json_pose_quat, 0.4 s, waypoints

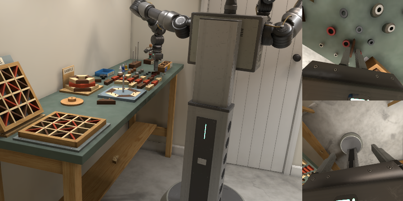R 367 -120 303, 0 0 -100, 0 -100 0, 110. L 372 561 41, 0 1 -100, 76 65 0, 18. Base. Camera -1613 -396 505, 85 42 -30, 46 -89 5
{"right": {"position": [0.367, -0.120, 0.303], "rotation": [0.000, 1.000, 0.000, 0.000], "gripper": 0.110}, "left": {"position": [0.372, 0.561, 0.041], "rotation": [0.002, -0.419, -0.908, -0.002], "gripper": 0.018}, "base": [0.000, 0.000, 0.000]}

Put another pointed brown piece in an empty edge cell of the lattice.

{"left": {"position": [0.372, 0.561, 0.024]}}
